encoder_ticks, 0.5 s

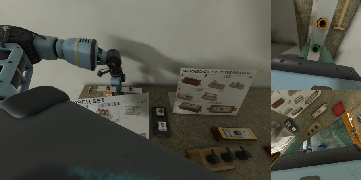R joints -2 139 35 86 135 -97 23, 438 -358 499, 0 0 -100, 0 -100 0, 110. L joints 122 54 -118 111 -88 72 -14, 444 286 142, -1 0 -100, 93 37 -1, 41. Torso joints 469. Base. Head 25 50. Camera 142 33 583, 58 27 -77, 42 -91 0
2031,3627,2452,3030,3583,941,2315,110,3436,2667,708,3314,1049,2868,1890,41,469,0,0,2048,2333,2618

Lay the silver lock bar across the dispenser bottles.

2031,3627,2452,3030,3583,941,2315,110,3432,2666,707,3312,1045,2865,1890,31,469,0,0,2048,2333,2618
